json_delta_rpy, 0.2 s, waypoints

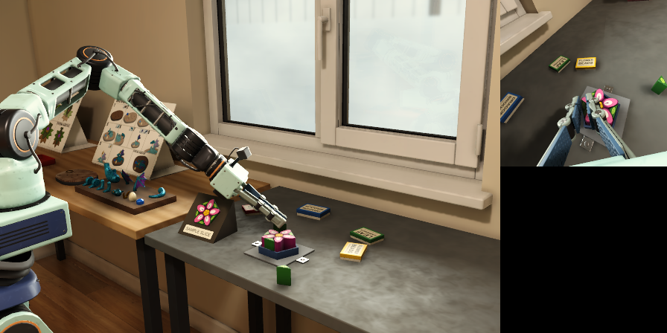R 519 -328 881, 40 -64 -66, -83 -56 4, 12. Base. Camera -398 -1093 1343, 71 66 -27, 67 -74 -4

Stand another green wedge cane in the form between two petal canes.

{"arm": {"position": {"x": 1.1, "y": 0.3, "z": -6.9}, "rotation": {"roll": 0.0, "pitch": 0.1, "yaw": 0.0}, "grip": 0.00}, "base": {"forward": 0.0, "left": -0.2, "turn_left": 0.0}}
